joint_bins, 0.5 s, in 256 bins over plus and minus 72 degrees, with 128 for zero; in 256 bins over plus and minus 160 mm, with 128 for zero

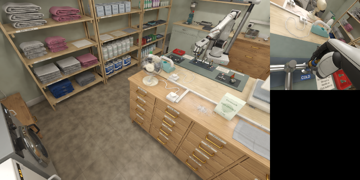R joints 27 -6 121 -35 38 32, 512 -269 984, 1 1 -100, 63 -78 0, 25, tips 20 43 176, 33 89 178, 8 89 178, -14 61 80, -31 59 73. Torso joints 436. Base. Camera 2167 -426 1662, -69 -29 -66, -40 91 2

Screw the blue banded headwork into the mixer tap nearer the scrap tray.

111 147 107 86 191 200 18 129 128 128 128 128 128 128 127 128 128 128 128 128 128 128 128 128 128 128
